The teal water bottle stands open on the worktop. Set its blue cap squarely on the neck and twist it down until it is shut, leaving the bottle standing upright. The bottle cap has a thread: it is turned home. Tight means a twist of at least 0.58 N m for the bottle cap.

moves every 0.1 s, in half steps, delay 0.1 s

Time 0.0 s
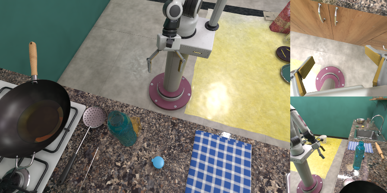C563 R516665365492587452401487491144

hold
R500496494501494502500
R500490485500486506500
R500480473499474511500
R500470460499462517491
R500458444499448523500
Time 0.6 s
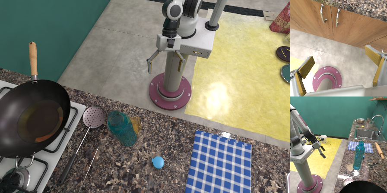C563 R516663362494587451404482481135

R502448430501436531489
R500440423503428537500
R501438420504426543488
R498438419505426544500
R498438417504426549488
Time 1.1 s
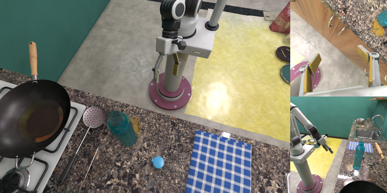C563 R516652348496587450429462440111

R495438414505428551500
R494440412506428555488
R493444406509432556500
R491448402507434558491
R490456392508436560500
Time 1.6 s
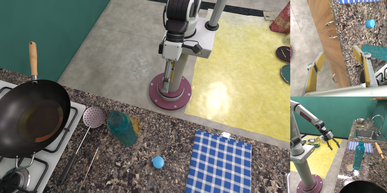C563 R515641331488586451482450416078

R490462384506438563500
R492472375505438565500
R491482367503440566500
R491494359501440566500
R491506352499440567500
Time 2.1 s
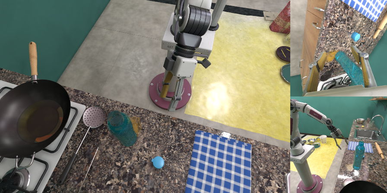C563 R513635306473580447538458418078

R492520350499440567500
R490534348499440567500
R489548361500442561500
R486556379502448554500
R487556408503456543500
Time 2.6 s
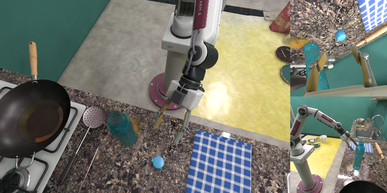C563 R510642279465567435580485441078

R488552433504466534500
R489538457503478522500
R493524477502488512500
hold
hold
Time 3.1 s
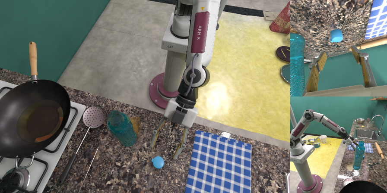C563 R509649270465563431589500454078

hold
hold
R496516493
R493536485500500500497
R490560474
R485574465500498500495
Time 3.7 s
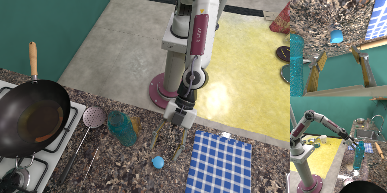C563 R508652268465563431589500455078

R483576459
R482574460
R483558465
R486544473
R492526481
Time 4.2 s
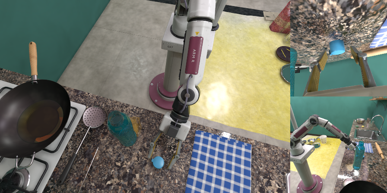C563 R505666261465563431589500455073

hold
hold
R499500498498500501460
R500500500498500501460
R500500500500500500460
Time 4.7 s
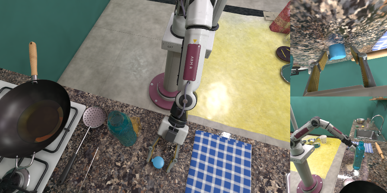C563 R504668259465563430589500455073

R500500500500500500460
R500500500500500500460
R500500500500500500490
R500500500500500500490
R500500500500500500490
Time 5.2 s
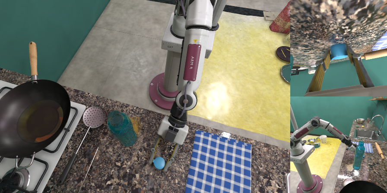C563 R504668259465563430589500455050

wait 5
R501476502498506501500
R500448508498512501500
R504410520498522501500
R506384534500528500500
R507366544502530499500
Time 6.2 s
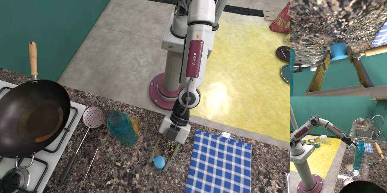C563 R504660261461562432586499449050

R509358550502526499500
R507356550504522499500
R504354547502518499500
R501352544502516499500
R496352543502512499500
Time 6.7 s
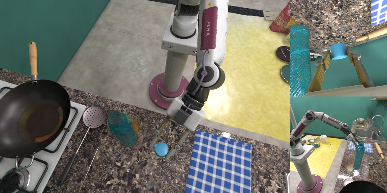C563 R506632270450563440577500436050

R486352542502510499500
R472356540500508500500
R449362538
R429374536500506500500
R404392533499506502500
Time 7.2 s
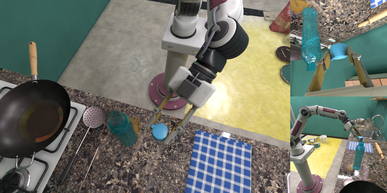C563 R501604278447563443573500432050

R387414528499508502500
R382444523
R389470521498506501500
R412494520500506500500
R435506520
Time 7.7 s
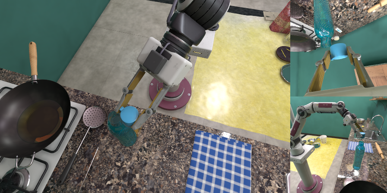C563 R480590283445563445570500429050

R462510513
hold
R493502504
hold
hold
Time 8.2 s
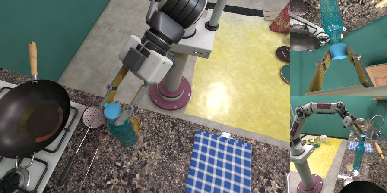C563 R473591285444563446569500428050

hold
R500502500
R498504501497500505500
R497508503492502509500
R497510505488502514500
R500512506486500515500
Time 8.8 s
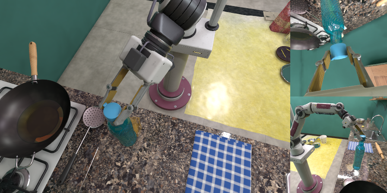C563 R473592286441559445568500427050

R502512508486500515500
R504512507486500515500
R506514505487500512500
R504514501
R501514498
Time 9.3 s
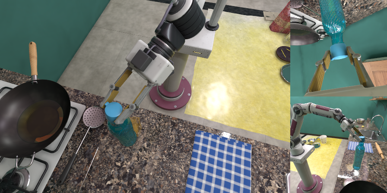C563 R473595287436548440568500427050

R496510495
R492508494
R489504493507500494500
R489502493513500488500
R492504494520500482500
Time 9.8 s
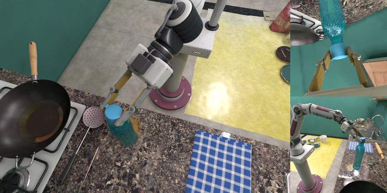C563 R472596285437550441568500427050

R496508495521498479500
R499510496516498483500
R501514498511498486500
R502514501
R502516501503500497500
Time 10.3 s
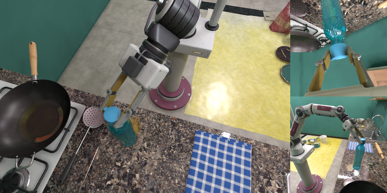C563 R472598285444563446569500427050

R503514503
R502514501
R502514501
R500514500
R500512500
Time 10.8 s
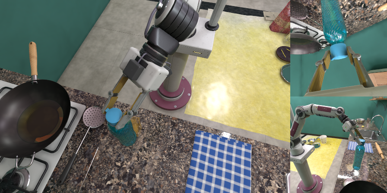C563 R472600285444563446569499427050

hold
R500500500500500500500
R500500500502500499500
hold
hold
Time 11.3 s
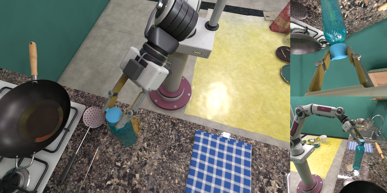C563 R472600285444563446569499427050

hold
hold
R500508500502502501500
R500514500502508501500
R502516499502518501500
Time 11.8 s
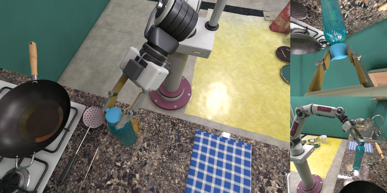C563 R472600285443563447568499427050

R502516499502528501500
R502510499502524501500
R500506500502516499540
R498504501502508499540
R500504500502504499540
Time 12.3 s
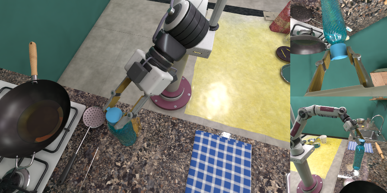C563 R472600285437563454558499419050

R500504500502502499540
R500502500500500500536
hold
R500500500501498502500
R499500498497494505500
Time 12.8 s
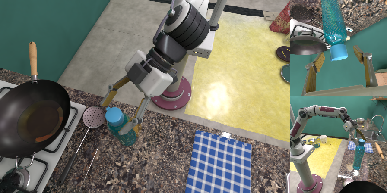C563 R472601285437563454558499419090

R498500499495486510500
R498502499488476514500
R498502499482464518500
R499506498480452518500
R499506498480444517500
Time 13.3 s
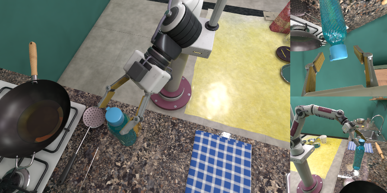C563 R471601285440553440571500429092

R501508498477438515500
R501506498477438513500
R501506498475438514500
R504506499472438511500
R504508499469436509500
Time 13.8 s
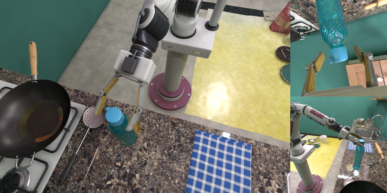C563 R471602284466536413593500463092

R504508499469436507500
R502506499470434505500
R502506499469430501500
R502506499472428498500
R502508501476428497500
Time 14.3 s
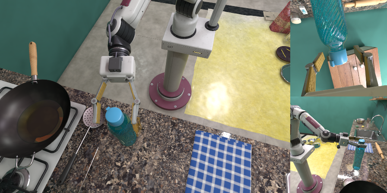C563 R472604283507517402600500507092

R502506501478428496500
R502506501482434495500
R501508502488442495500
R501506504493460496500
R501506502495476497500
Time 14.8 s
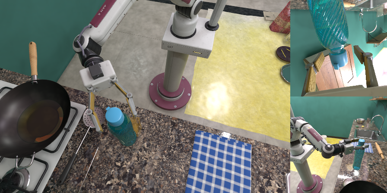C563 R473605283547507412588500547092

R501502502
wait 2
R500500500500500500500
R500500500500500500460
R500500500500500500460
R500500500500500500460
hold
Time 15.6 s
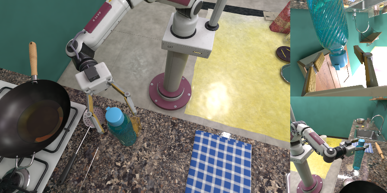C563 R473605284551505414586500551092

hold
R500500500500500500460
R500500500500500500460
R500500500500500500490
R500502500500500500490
